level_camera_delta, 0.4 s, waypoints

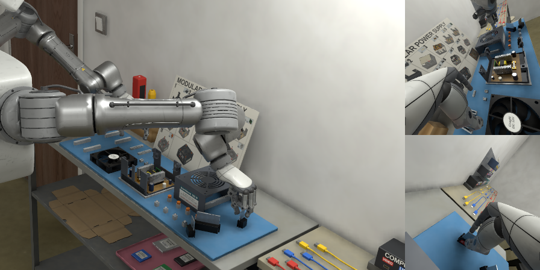R 196 861 1405, 10 99 -7, 80 -12 -58, 7, tips 16 34 135, 17 67 136, 7 47 80, -11 43 72. L -173 812 1783, 0 100 0, -99 0 15, 46, tips 12 -8 134, 16 -93 135, 7 -47 80, -11 -44 71. Base. Camera 922, 4 41 91, 100 -9 0

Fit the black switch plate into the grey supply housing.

R500500500500500500493t502509500i501490500m500501500r500500500 L500500500500500500499t500500500i500500500m500500500r500500499
